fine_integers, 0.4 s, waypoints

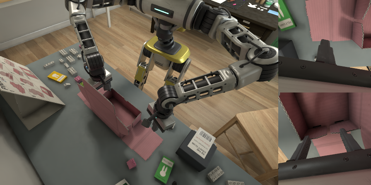R 470 -76 81, -1 0 -100, 99 -13 -1, 72. L 479 239 98, 9 -3 -100, -41 -91 -1, 0. Base. Camera 764 325 699, -52 -33 -79, -58 81 5
47033,-7599,8053,-23496,-20681,127,7183,47918,23931,9845,30588,-6615,1491,0,0,0,0

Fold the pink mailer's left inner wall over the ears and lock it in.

46923,-7615,7272,-23510,-20685,143,7185,52466,29323,7181,31109,-2435,2522,0,11,1,0
